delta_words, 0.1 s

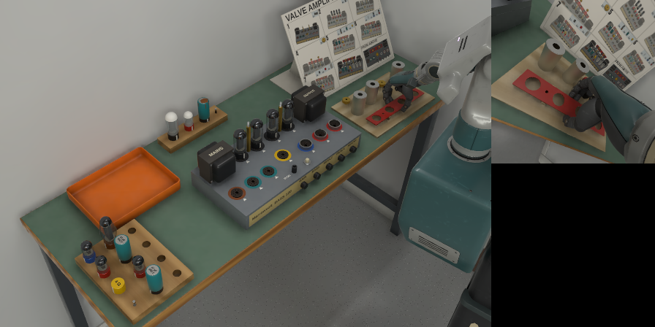R 472 1147 1427, 0 100 0, -66 1 75, 41, tips 15 19 124, 23 75 125, 6 75 125, -10 40 66, -22 39 60. Base. Camera 1175, 0 70 71, 100 0 0

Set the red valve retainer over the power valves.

R left 1 down 3 tipaway 0 close 3t500499500i500497500m501500500r500500500l500500500 B500500500
